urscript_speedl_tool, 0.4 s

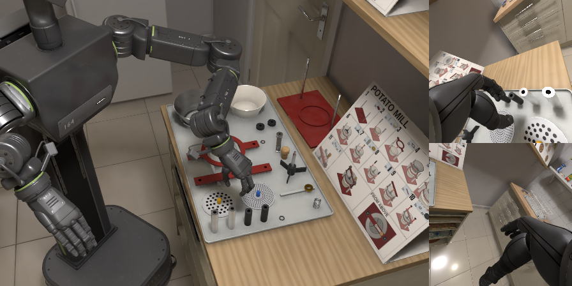R -278 726 481, 0 100 0, 83 0 -55, 81, tips 13 -10 103, 18 89 104, 3 90 105, -11 90 102, -24 88 86. L 60 887 729, 0 100 1, -83 0 55, 34, tips 12 -16 105, 20 -62 105, 5 -63 105, -8 -34 56, -18 -33 50. Base. Camera 1012, 0 70 71, 100 0 0

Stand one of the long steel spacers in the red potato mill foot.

speedl(in_tool([-0.001, 0.001, 0.001, 0.00, 0.00, 0.00]), a=5) # right
rq_move(0) # right
set_thumb([0.000, 0.000, 0.000]) # right
set_index([0.000, 0.000, 0.000]) # right
set_middle([0.000, 0.000, 0.000]) # right
set_ring([0.000, 0.000, 0.000]) # right
set_little([0.000, 0.000, 0.000]) # right
speedl(in_tool([0.072, -0.026, 0.011, 0.00, 0.00, 0.00]), a=5) # left
rq_move(146) # left
set_thumb([0.000, 0.000, 0.000]) # left
set_index([0.000, 0.000, 0.000]) # left
set_middle([0.000, 0.000, 0.000]) # left
set_ring([0.000, 0.000, 0.000]) # left
set_little([0.000, 0.000, 0.000]) # left
set_base([0.000, 0.000, 0.000])
